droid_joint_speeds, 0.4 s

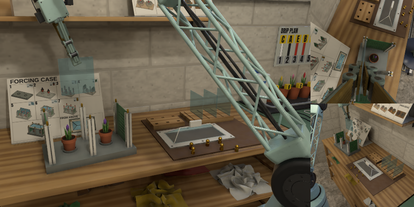R joints 0 37 56 -17 97 120, 869 -99 380, -17 -30 -94, -86 51 0, 2. Torso joints 18. Camera 74 658 550, 47 -83 -32, -87 -49 1

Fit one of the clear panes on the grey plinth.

[-0.11, 0.21, -0.27, 0.04, 0.12, 0.22, 1.00, 0.000]
